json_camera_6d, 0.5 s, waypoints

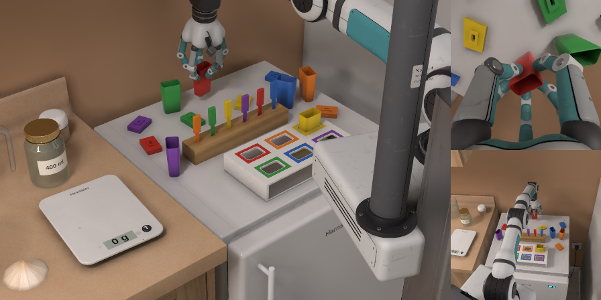R -58 -201 1872, -5 76 65, -74 -47 49, 28, tips 0 -21 146, 29 -9 146, 13 18 146, -13 18 146, -28 -9 146. Base. Camera 1001, -1 -82 -57
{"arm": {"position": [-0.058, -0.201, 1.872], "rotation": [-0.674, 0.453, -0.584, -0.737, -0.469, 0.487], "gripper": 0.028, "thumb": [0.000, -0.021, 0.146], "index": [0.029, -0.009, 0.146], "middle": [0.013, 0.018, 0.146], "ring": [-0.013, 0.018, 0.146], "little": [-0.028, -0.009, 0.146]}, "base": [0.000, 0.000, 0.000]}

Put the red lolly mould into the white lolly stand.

{"arm": {"position": [-0.032, -0.235, 1.765], "rotation": [-0.681, 0.450, -0.578, -0.731, -0.473, 0.492], "gripper": 0.014, "thumb": [0.000, -0.012, 0.141], "index": [0.015, -0.005, 0.139], "middle": [0.006, 0.007, 0.140], "ring": [-0.005, 0.006, 0.139], "little": [-0.013, -0.004, 0.140]}, "base": [0.001, 0.000, 0.000]}
